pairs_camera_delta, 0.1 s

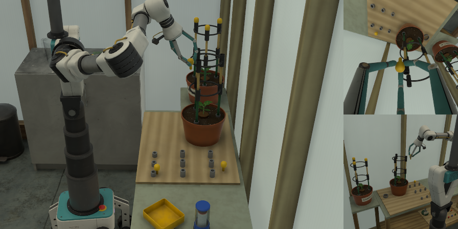R 78 -227 1907, 46 67 59, 14 -71 69, 23, tips 0 -19 199, 14 8 199, -16 9 199. Base. Camera 2074, 0 -85 -52

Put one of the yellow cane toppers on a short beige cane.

position x=+3 y=-59 z=+40 rotation rx=+0.1 ry=-4.3 rz=-2.6 grip=-15 thumb thumb_x=+0 thumb_y=+10 thumb_z=-2 index index_x=-12 index_y=-9 index_z=-5 middle middle_x=+11 middle_y=-8 middle_z=-4 | base forward=+0 left=+0 turn_left=+0.0
